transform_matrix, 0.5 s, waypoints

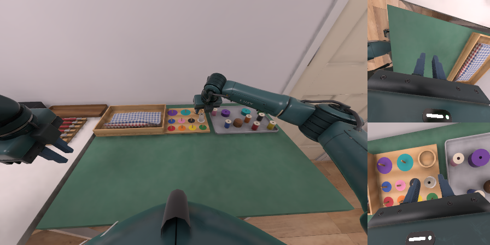R 603 -118 77, 50 4 -86, 10 -100 1, 45. L 317 312 152, 15 0 -99, 99 0 15, 18. Base. Camera 113 -4 437, 75 -3 -66, -4 -100 0
right matrix: 0.861 0.096 0.500 0.603 0.088 -0.995 0.040 -0.118 0.502 0.010 -0.865 0.077; gripper: 0.045
left matrix: -0.001 0.989 0.147 0.317 1.000 0.000 0.001 0.312 0.001 0.147 -0.989 0.152; gripper: 0.018
base: 0.000 0.000 0.000

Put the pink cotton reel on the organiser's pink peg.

right matrix: 0.864 0.011 0.503 0.657 0.015 -1.000 -0.003 -0.197 0.503 0.010 -0.864 0.076; gripper: 0.042
left matrix: 0.000 0.989 0.147 0.317 1.000 0.000 0.001 0.312 0.001 0.147 -0.989 0.152
